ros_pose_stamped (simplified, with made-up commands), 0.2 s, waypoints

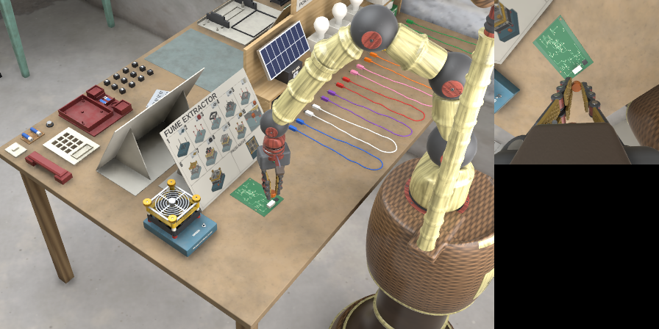R 474 194 902, 0 -1 -100, -62 -79 1, 20. Base. Camera -287 1284 2323, 44 -56 -70, -79 -62 0
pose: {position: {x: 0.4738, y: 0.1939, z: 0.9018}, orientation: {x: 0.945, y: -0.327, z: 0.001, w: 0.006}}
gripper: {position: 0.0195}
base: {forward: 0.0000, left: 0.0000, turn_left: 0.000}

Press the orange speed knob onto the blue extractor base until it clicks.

pose: {position: {x: 0.5175, y: 0.2744, z: 0.9340}, orientation: {x: 0.979, y: -0.204, z: -0.001, w: -0.001}}
gripper: {position: 0.0088}
base: {forward: -0.0001, left: -0.0003, turn_left: 0.000}
